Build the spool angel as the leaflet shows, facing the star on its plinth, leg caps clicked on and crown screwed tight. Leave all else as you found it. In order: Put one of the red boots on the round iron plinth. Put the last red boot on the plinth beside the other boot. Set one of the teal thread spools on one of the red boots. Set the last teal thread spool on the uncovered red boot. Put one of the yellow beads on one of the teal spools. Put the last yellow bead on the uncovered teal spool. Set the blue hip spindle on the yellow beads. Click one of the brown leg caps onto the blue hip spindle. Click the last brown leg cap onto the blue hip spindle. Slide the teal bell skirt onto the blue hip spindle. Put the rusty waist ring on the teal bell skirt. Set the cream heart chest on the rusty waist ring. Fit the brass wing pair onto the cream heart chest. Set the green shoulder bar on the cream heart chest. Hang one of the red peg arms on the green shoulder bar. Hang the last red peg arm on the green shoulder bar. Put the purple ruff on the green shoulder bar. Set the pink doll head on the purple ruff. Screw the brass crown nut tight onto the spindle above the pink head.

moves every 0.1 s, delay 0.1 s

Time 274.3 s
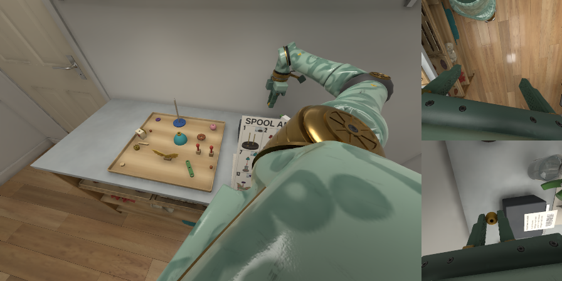C548 R577602400500600500493500400022e597547331 L406560217500600500444500417110e405513144 E445548

R562497484500505500500
R562497482500505500500
R561497481500504500500
R559498481500504499500e509499484
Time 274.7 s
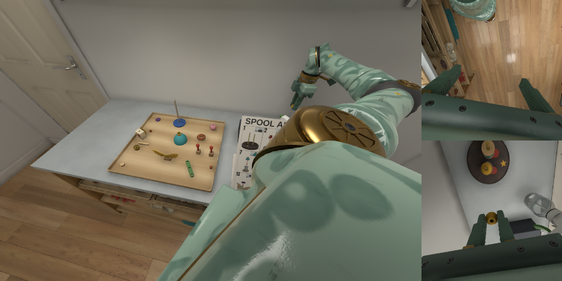C548 R603601393499600500486500401022e603547321 L406561217500600500444500417110e405513144 E445548

R554502482500504499500e507500489
R546505485500504499500e504501492
R530510491
R514514495
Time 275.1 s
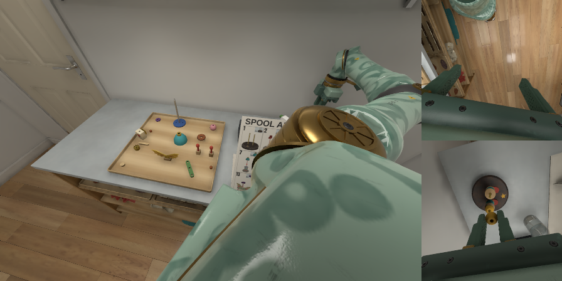C548 R624602387500600500481500402022e606547316 L406561217500600500444500417110e405513144 E445548

R503509499
hold
hold
hold
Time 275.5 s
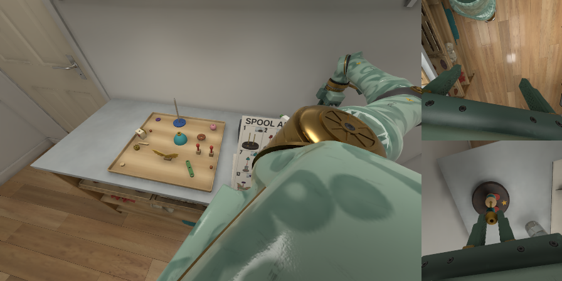C548 R626605386500600500481500402022e607548316 L406560217500600500444500417110e405513144 E445548

hold
Re501489501
Re501482502
Re500480502
R500499500e499481502
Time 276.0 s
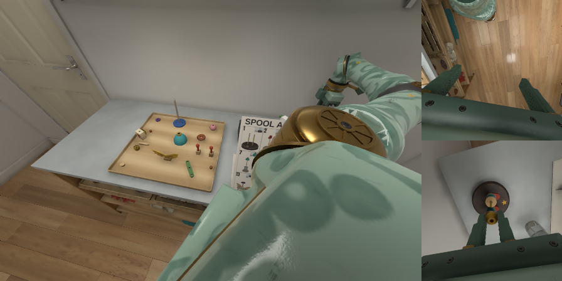C548 R626606386500600500481500402022e607545316 L406561217500600500444500417110e405513144 E445548

Re498481503
hold
hold
hold
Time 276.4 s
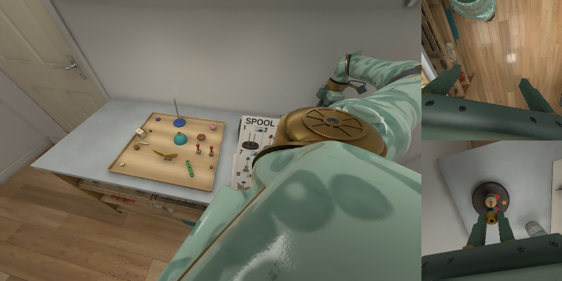C548 R626605386500600500481500402022e606537317 L406560217500600500444500417110e405513144 E445548

hold
R501501500
R502503500
R502504500
R502505499
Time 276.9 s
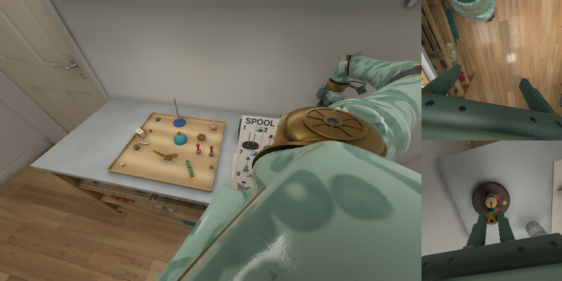C548 R627606386500600500481500402022e606538317 L406560217500600500444500417110e405513144 E445548

R502505499
R503505499
R503505499
R502505499
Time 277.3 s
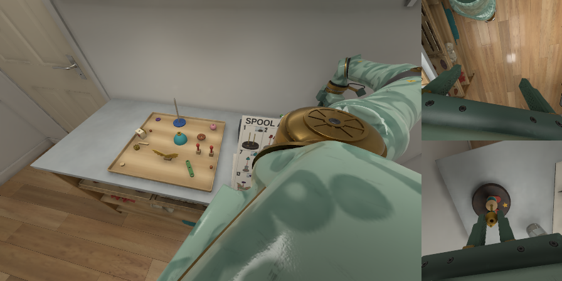C548 R628608386500600500481500402022e606539318 L406560217500600500444500417110e405513144 E445548

R501505500
R501505500
R501505500
R500505500
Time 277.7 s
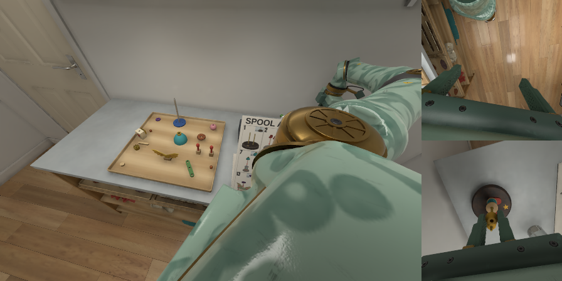C548 R628610386500600500481500402022e606540318 L406560217500600500444500417110e405513144 E445548

R500505500
hold
hold
hold
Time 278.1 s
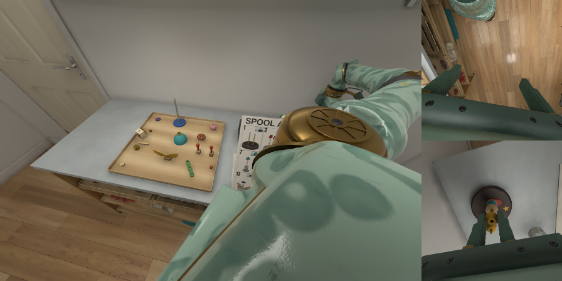C548 R628612386500600500481500402022e606541318 L406560217500600500444500417110e405513144 E445548

R499508500
R499516500
R499517501
R499512500
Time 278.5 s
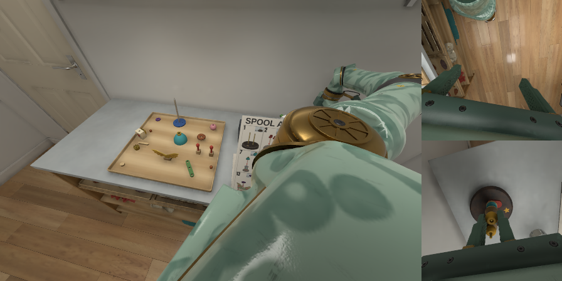C548 R628616386500600500481500402022e605543319 L406560217500600500444500417110e405513144 E445548

R500505500
R500502500500500501510
R500500500500500501509
hold
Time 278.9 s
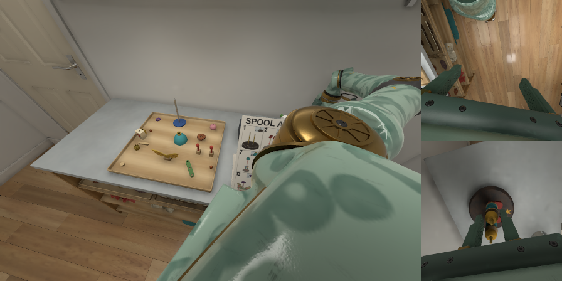C548 R628618386499600500481500402032e605544320 L406560217500600500444500417110e405513144 E445548

hold
hold
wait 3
R500490500
R499480500
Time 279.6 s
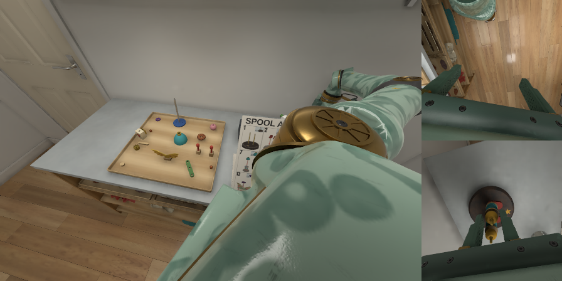C548 R628618386499600500481500402031e605544319 L406560217500600500444500417110e405513144 E445548

R495470502
R486467504500500500490
R468476510500499500500
R450490516
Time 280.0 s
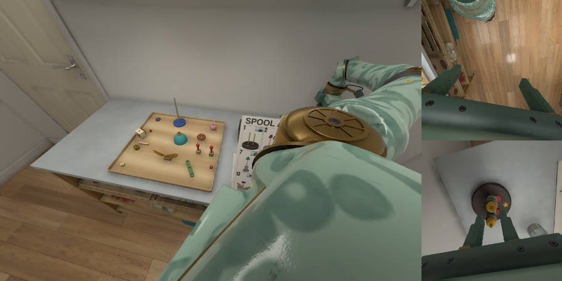C548 R626608387500600500481500402020e606538318 L406560217500600500444500417110e405513144 E445548

R441501520500498500500e493499511
R439505520500498500500e491504515
R439506518500498500500e489506517
R439505517
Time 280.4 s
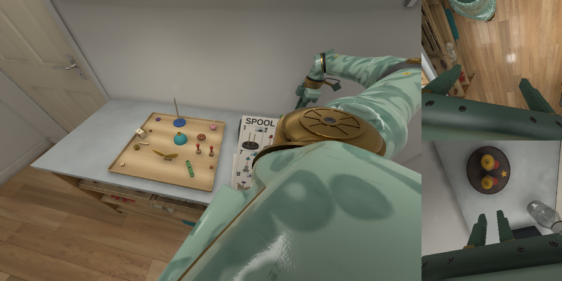C548 R603606394500600500483500401021e603537322 L406560217500600500444500417110e405513144 E445548

R438504515500498500500
R438503513
R438503511500498501500
R437502509500498501500
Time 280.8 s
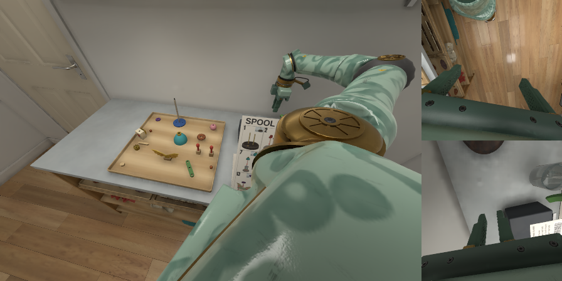C548 R578608400501600500485500401021e597538331 L406560217500600500444500417110e405513144 E445548

R437501507
R438500505500498500500
R437499503
R437497502500498500500
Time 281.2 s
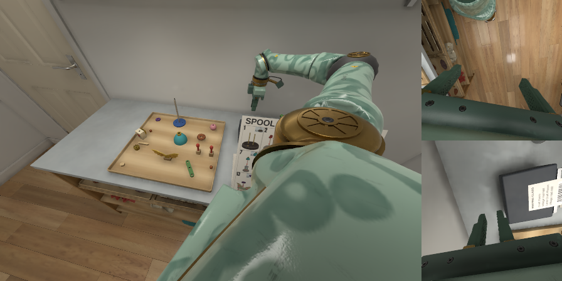C548 R552609403500600500488500401021e587539341 L406560217500600500444500417110e405513144 E445548

R437495500
R438493498501498501500
R441491497501498501500
R446489496e467501516
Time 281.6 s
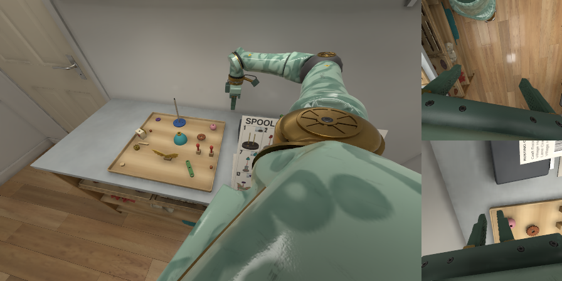C548 R525607402500600500490500400021e574542349 L406560217500600500444500417110e405513144 E445548

R457490497500499500500e470498513
R469492498
R484496498
R495498499
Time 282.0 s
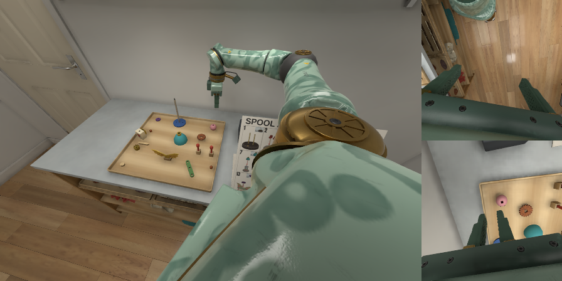C548 R507603401501600500492500400021e562542354 L406560217500600500444500417110e405513144 E445548

hold
hold
hold
B504502499
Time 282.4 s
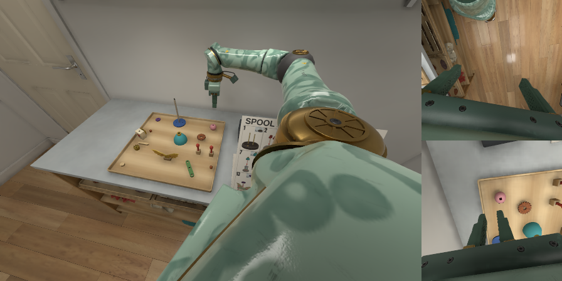C548 R505603401500600500492500400021e561542354 L406560217500600500444500417110e405513144 E445548

B511505499
B517509498
B520511498
B520510498
